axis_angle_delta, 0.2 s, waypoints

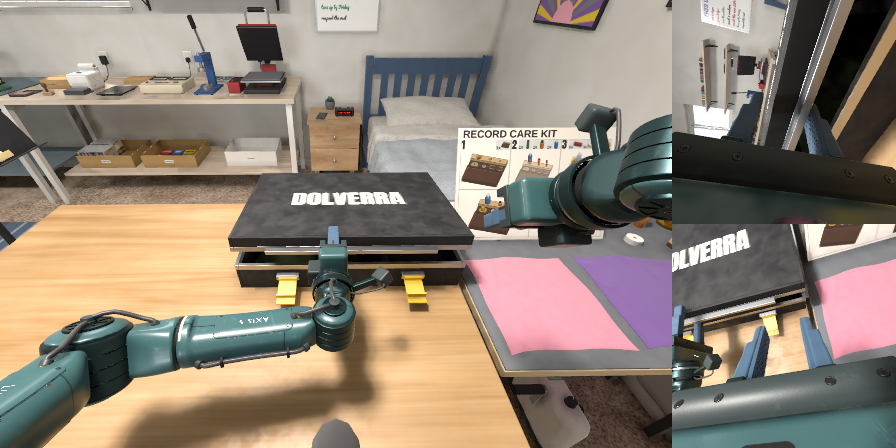R 444 -243 1070, 67 1 -75, 0 -100 -2, 36. L 569 4 918, 99 0 -14, -14 -1 -99, 47. Base. Head 0 38. Camera 116 0 1322, 79 0 -62, 0 -100 0

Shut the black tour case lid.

right position: 0.0 0.0 0.0
left position: -0.6 0.0 -0.4; rotation: -0.08 0.99 -0.12 0.5; gripper: 4.6
base: 0.0 0.0 0.0
head: 0.1 0.0
